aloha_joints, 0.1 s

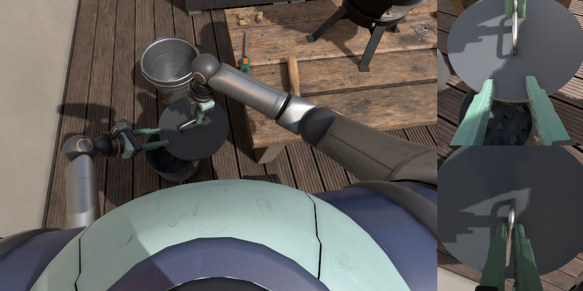R joints 41 6 -59 77 44 -86 -59, 430 17 408, 1 19 -98, -92 -39 -8, 7. L joints -10 6 6 106 51 -77 111, 382 142 402, 35 -65 -68, -88 -47 0, 40. Torso joints 11. Camera 96 -8 1005, 36 -5 -93, -14 -99 0
[-0.176, 0.103, 0.112, 1.844, 0.885, -1.347, 1.938, 0.50, 0.715, 0.113, -1.029, 1.346, 0.760, -1.508, -1.037, 0.09, 0.011]

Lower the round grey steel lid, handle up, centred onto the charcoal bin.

[-0.146, 0.076, 0.054, 1.764, 0.845, -1.275, 1.929, 0.50, 0.715, 0.042, -1.069, 1.168, 0.746, -1.413, -1.131, 0.00, 0.011]
